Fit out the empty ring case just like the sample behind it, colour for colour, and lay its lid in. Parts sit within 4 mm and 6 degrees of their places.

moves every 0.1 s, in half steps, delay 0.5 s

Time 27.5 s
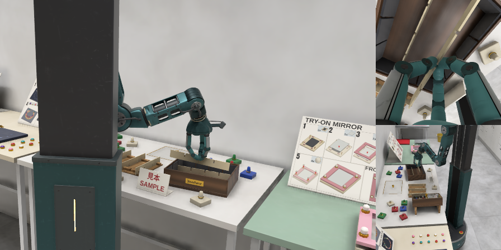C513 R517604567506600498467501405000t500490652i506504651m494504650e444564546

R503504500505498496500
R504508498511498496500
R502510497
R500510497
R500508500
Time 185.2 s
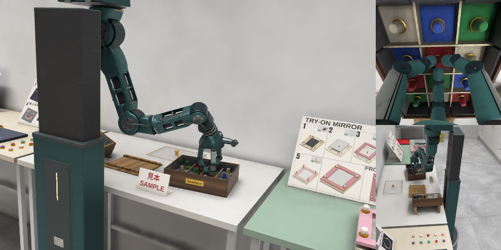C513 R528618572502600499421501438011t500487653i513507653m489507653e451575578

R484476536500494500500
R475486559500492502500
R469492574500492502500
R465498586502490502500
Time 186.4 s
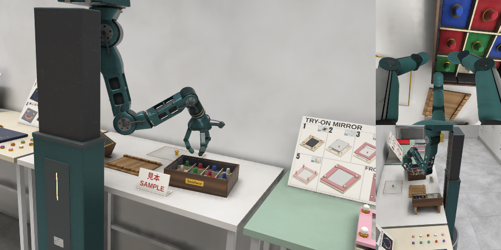C513 R516608601502600499430500429036t500473652i523513653m478513652e444578586

R462520593502488502500
R462524593502488500500
R462526589502488500500
R468530578500490500500
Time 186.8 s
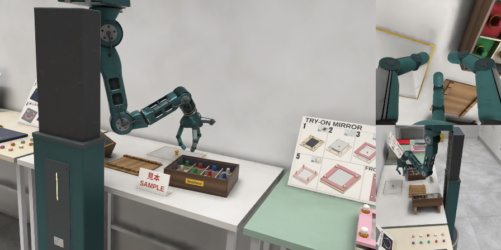C513 R508610621501600499436500423036t500473652i523513653m478513652e439579589

R474530563500492500500
R481528544502494502500
R488522526
R494512511
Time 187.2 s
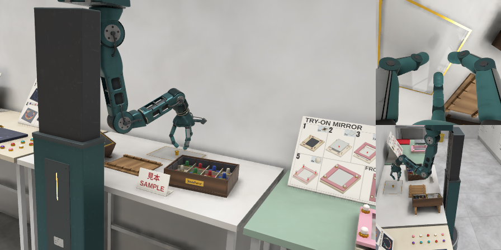C513 R500615641501600499443500418036t500473652i523513653m478513652e437579593

hold
R500500500
hold
R500502500t500502500i497498500m502499500
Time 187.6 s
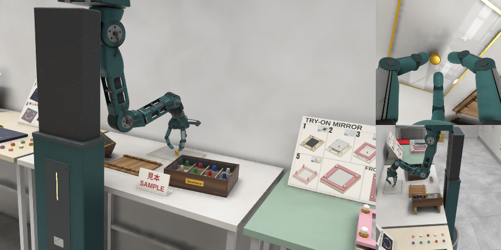C513 R495621653500600499448499415036t500473652i523513653m478513652e437578596

R500516500t500505500i495497500m504498500
R498532500
R498530500t500505500i495497500m504498500
R500518500t500505500i495497500m504498500
R500508500t500505500i495497500m504498500
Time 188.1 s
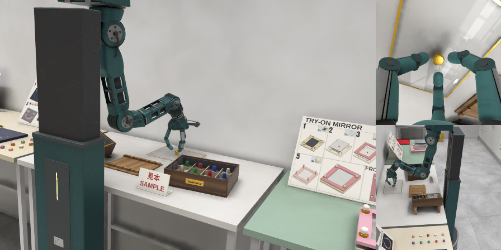C513 R494622654500600500448500415036t500473652i523513653m478513652e437578596

Rt500505500i495497500m504498500
Rt500505500i495497500m504498500
Rt500499500i499500500m504498500
Rt500499499m504498500
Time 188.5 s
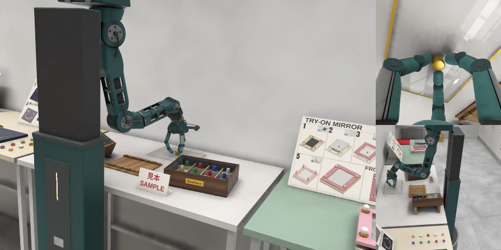C513 R494627654499600500448499415026t500479652i518511653m481511652e437578596

R500500500t500503499i497498499m501499500
R500492500t500511496i487493494m510494494
R500482498t500519492i478487486m519489487
R503460492t500522488i472484480m526485481
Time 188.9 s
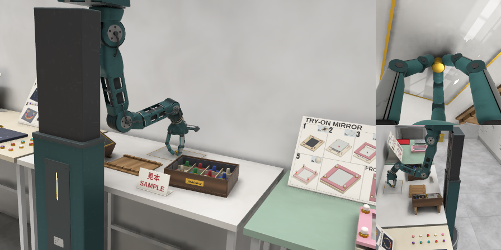C513 R494628654500600500448500415017t500483653i514508653m485509652e436578595

R507442481500498498500
R514428462i474485481m524486482
R521428442500498500500
R528434425500496500500
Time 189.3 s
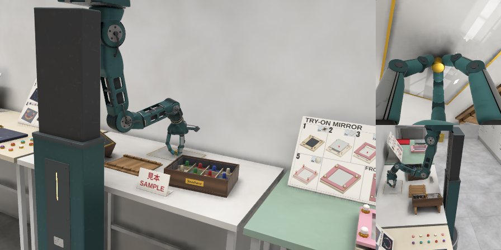C513 R494628654500600500448499415015t500483653i514508653m487507653e436578595

R532444412500496500500
R533458404500496500500
R535472402500494498500
R535484402500494498500
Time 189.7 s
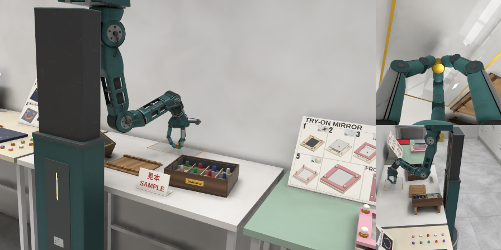C513 R495619651501600500448500414010t500486652i511507652m489507652e437578595

R535492402500496500500
R533498402498496500500
R533502402498494500500
R533504404500494498500
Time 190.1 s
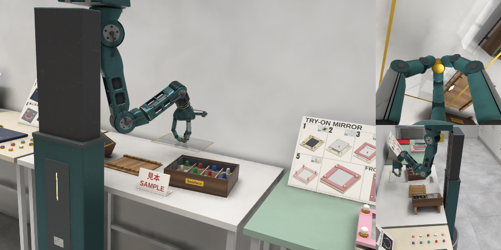C513 R501606635501600501450501413010t500486652i511507652m489507651e440578592

R533506404500496498500i474486481m524487483
R533508404500496500500i473486481m524487483
R532508408498496500500i473486481m524487483
R529508417498496498500i473487481m524487483
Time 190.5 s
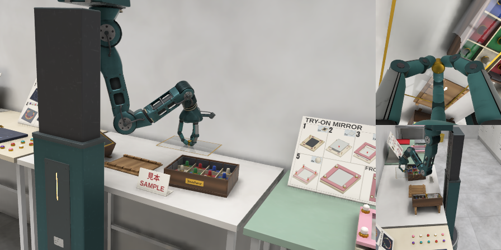C513 R508603614502600502453502412010t500486652i511507652m489507651e443578587

R524506435i473487481m524487483
R515506454500498500500t500521488i473487481m524487483
R508504473i473487481m524487483
R504502488i473487481m524487483
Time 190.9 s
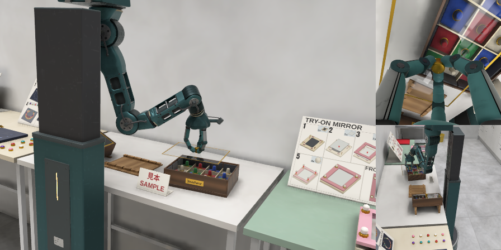C513 R515604593503600502457503410010t500486652i511507652m489507651e449576582

Ri473487481m524487483
R500498500i473487481m524487483
Ri473487481m524487483
Ri473487481m524487484
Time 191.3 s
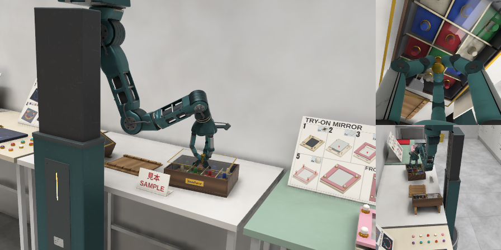C513 R522606576503600503460504409010t500486652i511507652m489507651e454574576

R500506500499500496500i473487481m524488484
R500514500499502494500i473487481m524488484
R498514500i473488481m524488484
R496512499i473488481m524488484
R494508497i473488481m524488484
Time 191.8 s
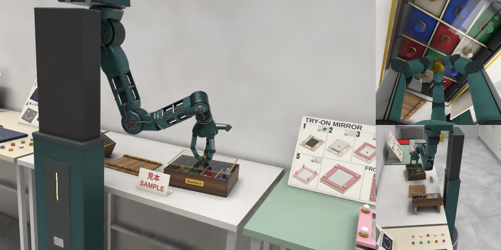C513 R522607575503600502460503409010t500486652i511507652m489507651e455574576

R492506497i473488481m524488484
R496504499500500502500i473488481m524488484
R500506500497500504500i473488481m524488484
R502508502497500504500i472488481m524488484
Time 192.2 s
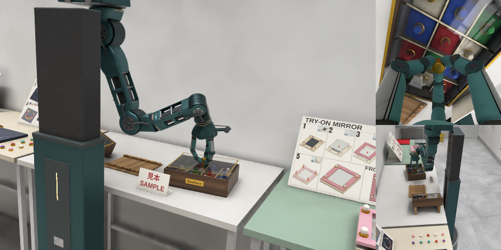C513 R522609575506600502459504409010t500486652i511507652m489507652e452575576

R504508503497500504500i472488481m524488484
Ri472488481m524488484
Ri472488481m524488484
R500498500500500500500i472489481m524488484
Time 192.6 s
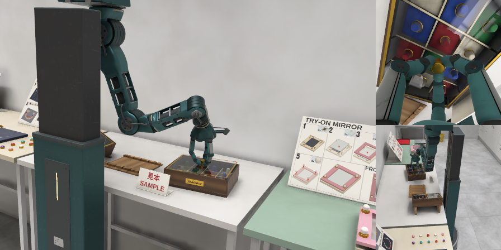C513 R521611574505600502459504409010t500486652i511507652m489507652e451575577

Ri472489481m524488484
R500500500t500516491i478491487m518491489
R500502500t500506498i492497497m507497497
Rt500499500i501500500m499500500
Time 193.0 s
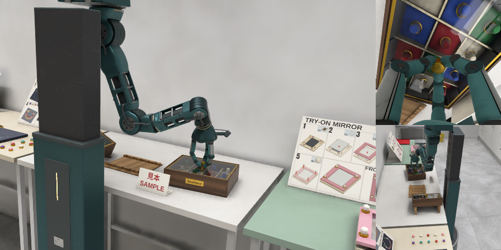C513 R522612574503600500459501409010t500486652i511507652m489507651e453575577

Rt500499500
Rt500498500i501501500m499501500
R500500500t500498500i502501500m498501500
R500496500t500494500i506503500m495503500
R500490500t500487500i512507500m488507500
R500482500t500483500i517510499m484509500
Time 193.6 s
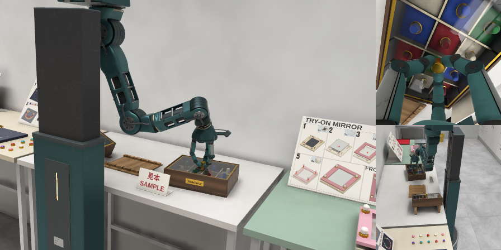C513 R522612574503600500459501409012t500485653i512507653m488507652e453575577

R498472500500504500500t500483500i516509500m484509501
R498462500500508500500t500490500
R500456500500514502500
R500452500500522502500m498501500
R502448502500530502500
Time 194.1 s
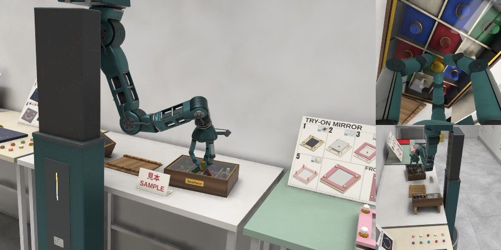C513 R522611574503600500459501409025t500478652i518510652m482510652e453575577

R500448502502534502500
R500448500502538502500
R500450500500536502500
R500452500500532502500
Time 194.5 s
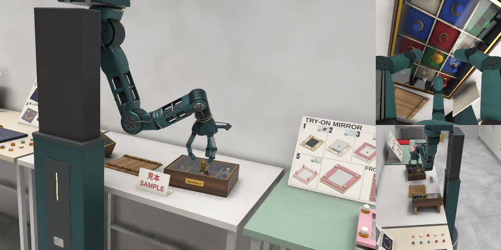C513 R521604574502600500454501411059t500462653i533519652m467519653e454574576

R500458500500526500500
R500466500500518500500
R500476500500512502500
R500488500
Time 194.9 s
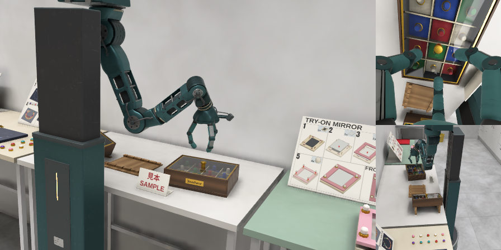C513 R522593574501600500433501425060t500462653i533519652m467519653e457573576

hold
hold
hold
hold
